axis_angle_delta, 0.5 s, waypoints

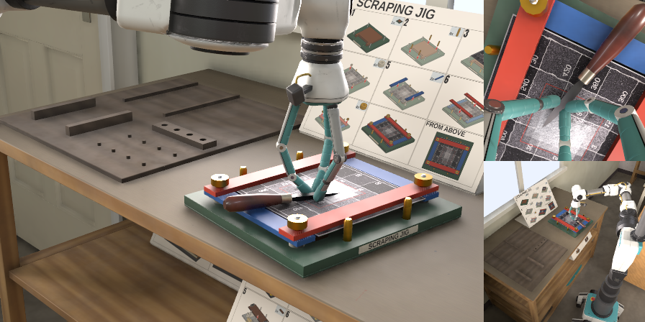R 436 -516 49, -2 2 -100, 46 89 0, 6, tips 0 -12 199, 1 6 198, -8 5 199. Base. Camera -529 -984 508, 79 49 -36, 52 -85 0

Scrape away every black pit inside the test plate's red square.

position: 1.8 4.8 -0.4; rotation: 0.00 0.02 1.00 23.6; gripper: 0.0; thumb: 0.0 0.6 -0.2; index: -0.4 -0.8 -0.3; middle: 0.6 -0.3 -0.2
base: 0.0 0.0 0.0
